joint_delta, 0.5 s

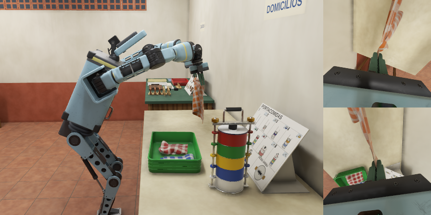R joints 143 15 -110 57 105 -87 -50, 667 -168 322, 25 -11 -96, 97 -2 25, 2. L joints 146 0 -123 42 121 -84 -56, 678 92 337, 26 9 -96, -96 3 -26, 2. Torso joints 413. Base. Camera 264 -1730 580, 9 96 -25, 100 -9 0

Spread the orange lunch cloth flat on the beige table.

R500501500501500501501498 L500500500501500500501498 B500500500
